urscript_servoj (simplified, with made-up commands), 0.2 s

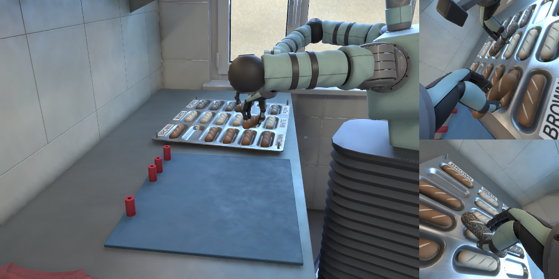R joints 101 39 -90 100 79 -89 123, 561 -22 858, 0 0 -100, 100 -7 0, 25, tips 13 20 105, 18 58 105, 3 58 105. L joints 85 62 -79 134 71 -93 118, 456 113 858, 0 0 -100, -99 14 0, 26, tips 13 -20 105, 18 -58 105, 4 -58 105. Torso joints 176. Base. Camera -25 1175 1270, 49 -78 -39, -85 -52 -1
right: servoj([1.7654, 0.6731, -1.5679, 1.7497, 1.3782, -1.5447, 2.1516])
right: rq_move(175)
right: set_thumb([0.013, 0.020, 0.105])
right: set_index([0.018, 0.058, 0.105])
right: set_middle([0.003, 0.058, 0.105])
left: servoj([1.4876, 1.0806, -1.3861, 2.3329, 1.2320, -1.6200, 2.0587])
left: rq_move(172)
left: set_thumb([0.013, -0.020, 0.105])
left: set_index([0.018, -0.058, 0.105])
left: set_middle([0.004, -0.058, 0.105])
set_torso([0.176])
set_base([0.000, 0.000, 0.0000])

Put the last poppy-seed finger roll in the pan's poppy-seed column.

right: servoj([1.7532, 0.7062, -1.5631, 1.7657, 1.3623, -1.5189, 2.1124])
right: rq_move(222)
right: set_thumb([0.013, 0.023, 0.104])
right: set_index([0.017, 0.056, 0.104])
right: set_middle([0.003, 0.057, 0.105])
left: servoj([1.4913, 1.0746, -1.3821, 2.2999, 1.2411, -1.6127, 2.0472])
left: rq_move(218)
left: set_thumb([0.014, -0.023, 0.104])
left: set_index([0.018, -0.057, 0.105])
left: set_middle([0.004, -0.058, 0.106])
set_base([0.000, 0.000, -0.0003])
